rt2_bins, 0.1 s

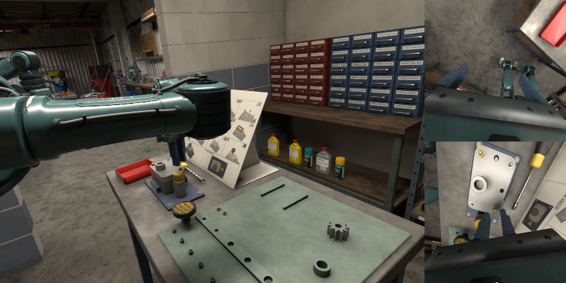R 486 -138 98, 1 0 -100, 99 14 1, 23. L 337 319 214, 0 0 -100, 0 -100 0, 110. Base. Camera 11 -631 376, 75 57 -33, 58 -81 -10

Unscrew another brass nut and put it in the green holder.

0 128 128 126 128 128 128 213 128 128 128 128 128 128 0 128 128 128
